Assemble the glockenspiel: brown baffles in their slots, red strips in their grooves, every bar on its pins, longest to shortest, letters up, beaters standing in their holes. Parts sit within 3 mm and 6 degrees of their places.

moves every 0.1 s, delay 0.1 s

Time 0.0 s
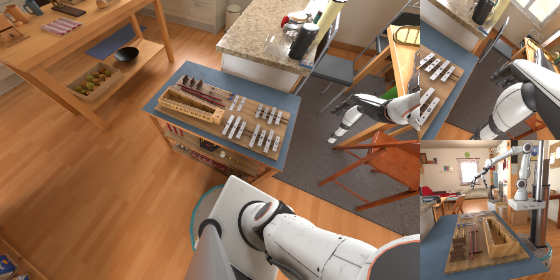C562 R628621331501600500551500586136t521485675i530648677m506649678r482650673l460647646e540531234 E530562

hold
Ri499500500m500498500
Ri497500500m500473498r500485502l500497502
Ri494500500m501437479r501441491l502469509
Ri493500499m502423446r502416458l509424494
Rm503445439r503430425l510414454
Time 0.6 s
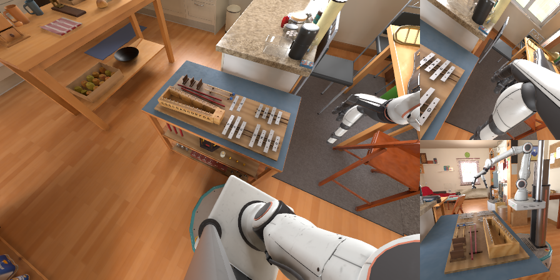C562 R628621331501600500551500586118t521485675i525648677m506600666r483607670l462626654e540531234 E530562

Rm502478457r502469435l506446436
R500500500r501494470l501486452
Rm500499491r501500496l500501479
Rm500500494r501500497l501500495
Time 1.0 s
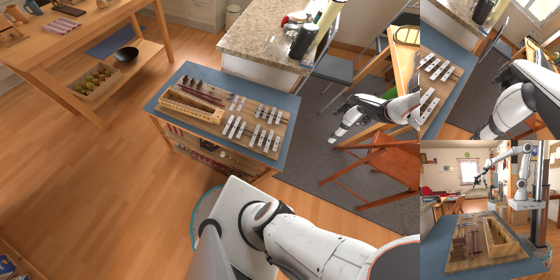C562 R628621331501600500551500586097t521484675i522643678m509562611r485556598l469555591e540531234 E530562

Rr500500497l501500497 B500503500
Rr500500497l501500498 B498509501
Rr500500498 B496519503
Rl500501498 B495529504
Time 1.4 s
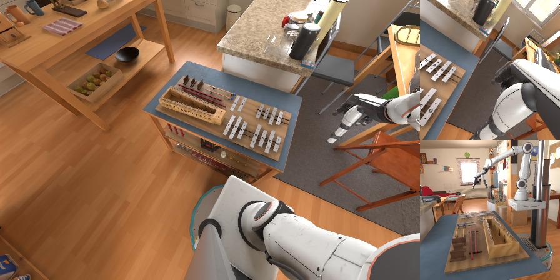C562 R624616324500600500551500586097t521484675i522643678m509562606r486556596l470554587e537525227 E530562

B494537504
B492544505
B491551507
B489558508
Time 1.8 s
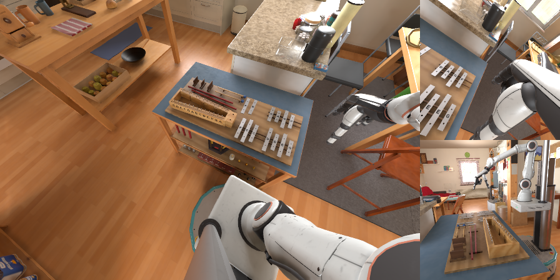C563 R624618328500600500550500587097t521484675i522643678m509562606r486557594l470555585e539527231 E530562

B489562508
B488565508
B488566508
B488567509
